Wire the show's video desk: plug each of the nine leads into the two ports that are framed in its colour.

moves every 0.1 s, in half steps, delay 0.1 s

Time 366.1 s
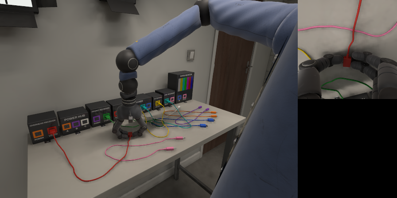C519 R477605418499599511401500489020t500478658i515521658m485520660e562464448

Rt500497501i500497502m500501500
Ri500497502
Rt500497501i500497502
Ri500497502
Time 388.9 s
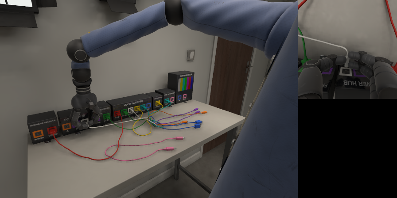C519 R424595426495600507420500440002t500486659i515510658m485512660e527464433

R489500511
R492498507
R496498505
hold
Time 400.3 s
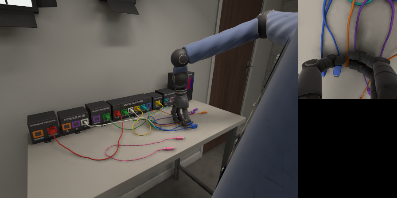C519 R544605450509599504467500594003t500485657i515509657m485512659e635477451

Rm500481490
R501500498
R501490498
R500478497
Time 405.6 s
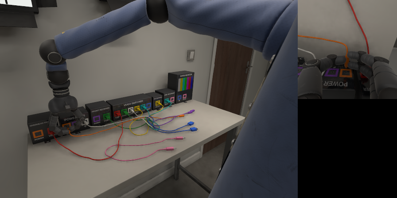C519 R407595412498600503417500444002t500485659i515509659m485512660e509464420

R490498510
R490500510
R492500507
R496498505
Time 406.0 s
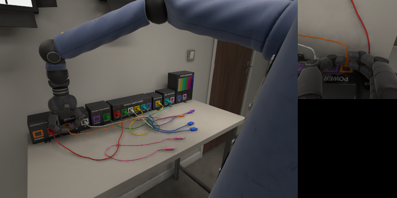C519 R405595415498600503417500445002t500485659i515509659m485512660e508465420

hold
hold
hold
R495496503t500524483i500482488m500479487
R494496508502502501500
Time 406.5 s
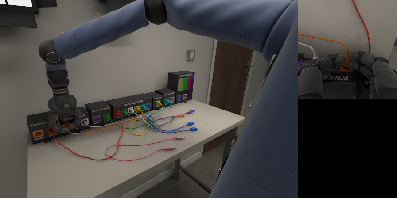C519 R404595416498600503417500444002t500485659i515509659m485512660e508465420

R491496511
R489494514502500501500
R489492514
R489492514e489496489
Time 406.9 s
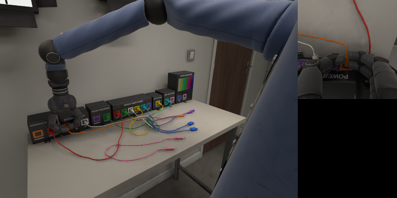C519 R404595417497600504417500444002t500485659i515509659m485511660e507466419

R489496514e487502490
R490500513500504500500
R493498509
R496496505
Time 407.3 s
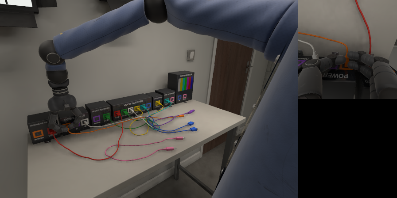C519 R403595417496600505418500443002t500485659i515509659m485511660e507465419

hold
R495496503
hold
hold
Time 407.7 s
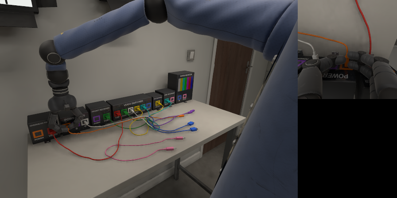C519 R403595417496600505418500443002t500485659i515509659m485511660e508464419

Rt500522485i500484490m500481489
Rt500512492i500494495m500491494
Rt500500498i500506499m500503498
Rt500495500i500510501m500507500
Rt500494500i500510501m500508500
Rt500495500i500506501m500508501
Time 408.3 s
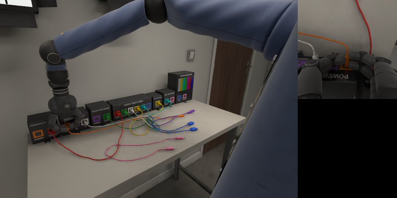C519 R404595417496600505418500443007t500483658i515513659m485513659e508465419

Rt500498500m500508501
Rt500501500m500509502
R496482499t500499500i500502500m500512502
R499460492m500513502
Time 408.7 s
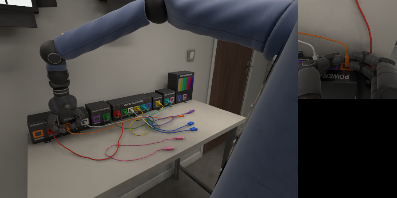C519 R404595417496600505418500443015t500479658i515519660m485515658e508465419

R523448480498506499500t500499500i500500501m500509502
R561448464500510500500i500499500
R596462478500518500500t500501500m500497500e572466541
R617478516500528500500m500494499e589478555
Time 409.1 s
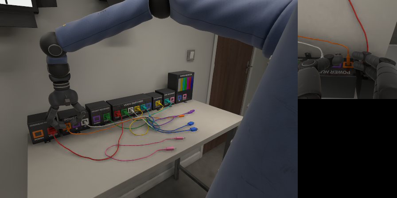C519 R409587414496600505416500446022t500478658i515520660m485526661e514459422

R625492545500534500500m500494499e600494563
R628498557498536499500e609502565
R628500560500536497500m500498500e610504558
R627498562501536498500e610504551
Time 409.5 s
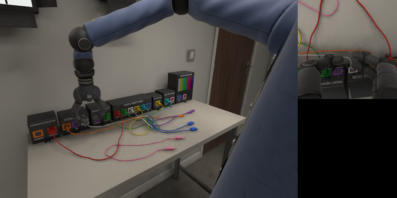C519 R434585421497600506406499466018t500479658i515520660m485521660e535455435

R627498559501536498500e612502545
R627496559501536498500e614502539
R625496558501534498500e614506533
R624498559501534498500e615508529
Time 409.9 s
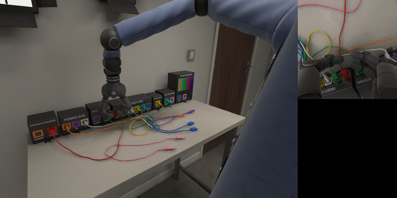C519 R461584434499600508400499492018t500479658i515520660m485520660e560454444

R621498559501536498500e614508523
R624498559501536498500e616510517
R624498559501534498500e617512513
R624496559501534498500e618514509
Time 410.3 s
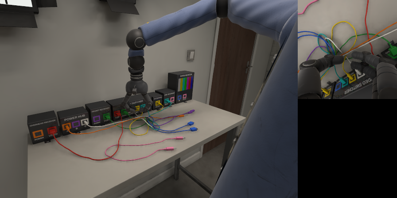C519 R488585447501600509402499518018t500479658i515520660m485520660e586455450

R624496559501536498500e613516502
R626498560501536498500e612518496
R622498558501534498500e610518492
R622498558502534497500e607520490
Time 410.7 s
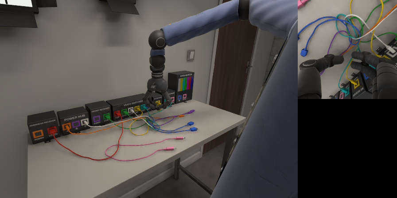C519 R514585461503600508409499542018t500479658i515520660m485520660e612458450

R622500558502536497500e602524486
R622506558501536498500e598528482
R610518554501536498500e584532484
R592528544501534498500e561536490
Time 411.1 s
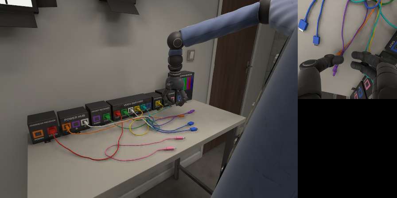C519 R541586474506600508423499564018t500479658i515520660m485520660e635462447

R565534531501528498500e539530495
R541532519501520498500e520526500
R521520509501512498500
R509508502
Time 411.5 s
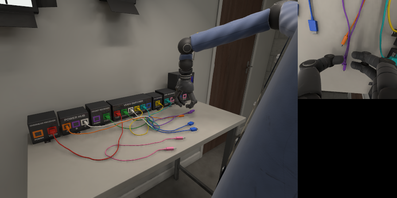C519 R556593482508600506438500579018t500479658i515520660m485520660e645468446

hold
hold
hold
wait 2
R498496496
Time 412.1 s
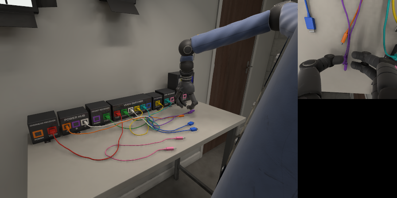C519 R557594482508599506440500580018t500479658i515520660m485520660e646469446

hold
hold
hold
R498512493500508500500
R497528490500514500500
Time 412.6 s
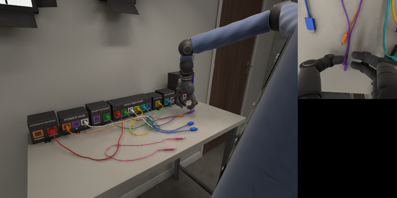C519 R557594482508599507440500580018t500479658i515520660m485520660e646469446

R498540493500510500500
R498540496500504500500
R501534496
R501522496
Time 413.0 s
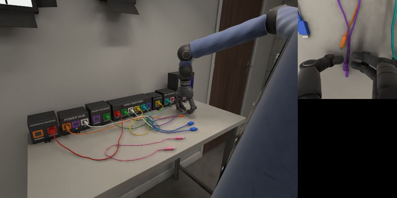C519 R557602481509599506445500584018t500479658i515520660m485520660e644473447

R500508497
hold
R500500497t500503500i500498501m500496500
Rt500504500i500497501m500495500
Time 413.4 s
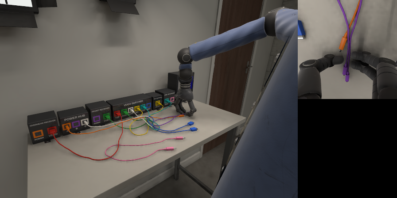C519 R557605481509599506446500584017t500479658i515519659m485520660e644475448

Rt500504500i500497501m500495500
Rt500503500i500497501m500495500
Rt500503500i500497501m500495500
Rt500503501i500497502m500495500
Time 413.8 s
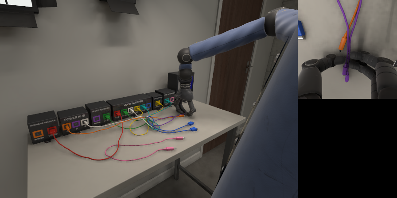C519 R557605481508599506446500584008t500484658i515515659m485514660e644475448

Rt500503501i500497502m500495500
Rt500504500i500497501m500495500
Rt500504500i500496501m500495500
Rt500504500i500496501m500494500
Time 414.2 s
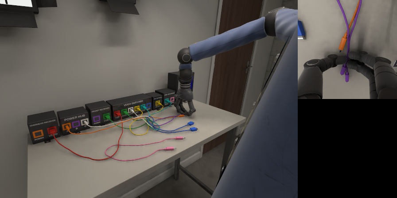C519 R557605481508599506445500584000t500488659i515511659m485509661e644475448

Rt500504500i500496501
Rt500499500i500496501
Ri500495500m500498498
Ri500495500
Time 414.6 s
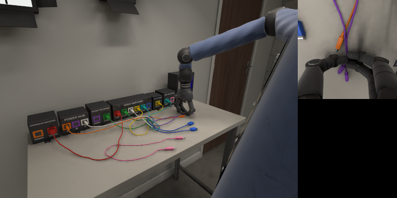C519 R556605481508599506446500584000t500489659i515508660m485506662e644475448

Rt500501499i500500501m500497498
Rt500503498i500499499m500496497
Rt500506497i500498498m500494497
Rt500507496i500496498m500493496
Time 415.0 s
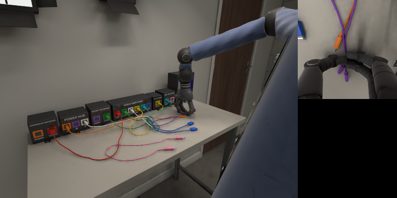C519 R556605481508599506446500584000t500488659i515507659m485505661e644475448

Rt500506497
hold
hold
hold
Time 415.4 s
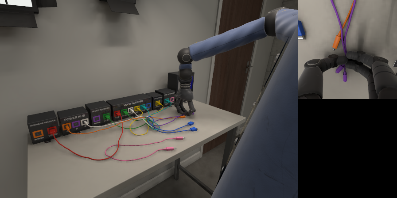C519 R557605481508599506446500584000t500489658i515506659m485505661e644475448

hold
hold
hold
hold
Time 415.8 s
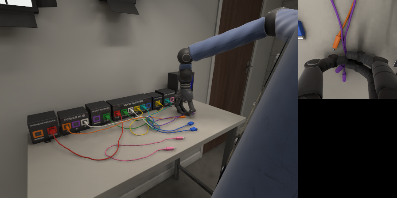C519 R557605481508599506446500584000t500489658i515506659m485505661e644475448

R500484497e496490499
R501468496
R500456497
R501454496
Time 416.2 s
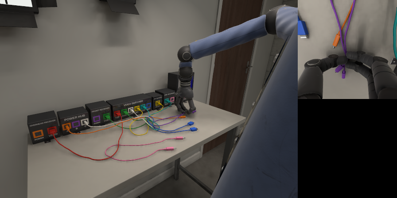C519 R557601481509599506446500584000t500489658i515506659m485505661e644472447

R502454491501502498500
R505458484500504497500
R513472464498508499500e517494491
R519486446500512500500e530500488
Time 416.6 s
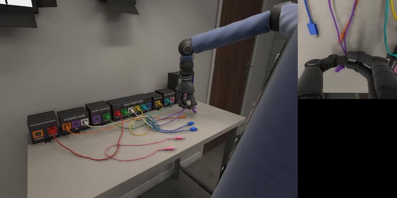C519 R558593479509599506447500585000t500489658i515506659m485505661e646470446

R526496434500514500500e535508487
R525500436500514500500e531512489
R518512451498512499500
R510524467498508499500
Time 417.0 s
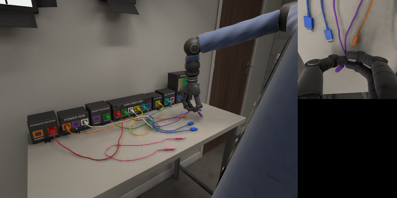C519 R563593467509599505456499590000t500489658i515506659m485505661e653470443

R505534484
R502538494
R500536497
R500528497
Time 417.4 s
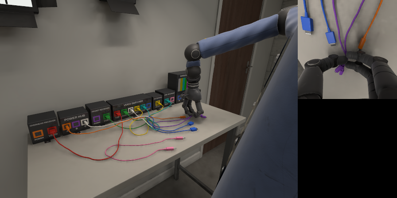C519 R564601464510599504458500591000t500489658i515506659m485505661e654473444

R500516497t500503498i500500499m500498498e499504502
Rt500497499i500506500m500506499e500500500
Rt500493500i500510501m500511499
Ri500510501m500512500
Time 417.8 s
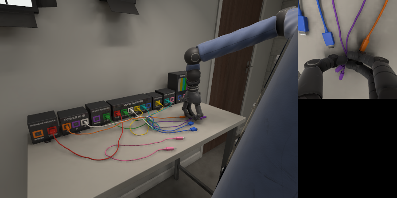C519 R564604464510599504458500591000t500488657i515509659m485507659e653475444

Ri500506501m500507501
hold
hold
R500494497t500498500i500503500m500502500
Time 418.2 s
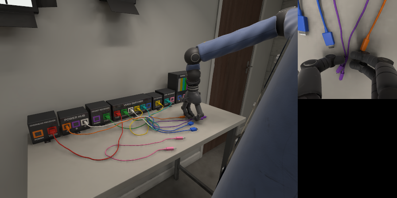C519 R564604464510599504458500591012t500482658i515516660m485516660e653475444

R498478496
R494460498t500496501i500504500m500504500
R474450510500504500500t500496501i500503500m500504500
R453454524500508500500t500497500
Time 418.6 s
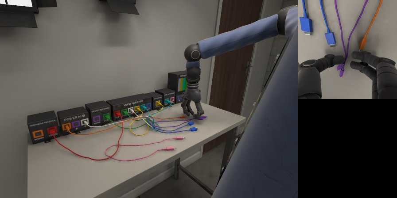C519 R563599464510599504458500591018t500479659i515520660m485519660e653473444

R437472532500508500500e436480521
R437490532500508500500e433484521
R450496525500506500500
R468496515502504501500
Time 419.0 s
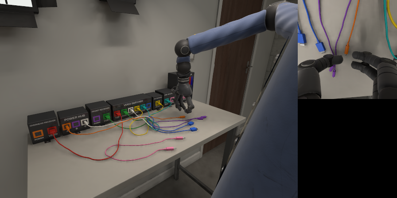C519 R551595471510599503464501593022t500477658i515521660m485521660e642469447

R485496506
hold
hold
hold
